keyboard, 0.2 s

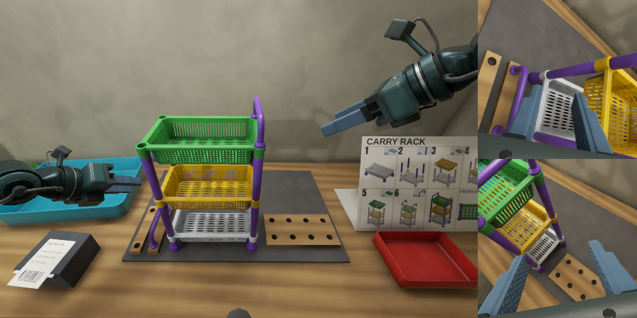R 187 171 353, -56 69 47, 64 0 77, 66. L -275 358 376, 47 63 62, 81 -59 -1, 33. Base. Head 0 36. Camera 1351, 0 59 81, 100 0 0

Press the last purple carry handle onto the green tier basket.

L> f47
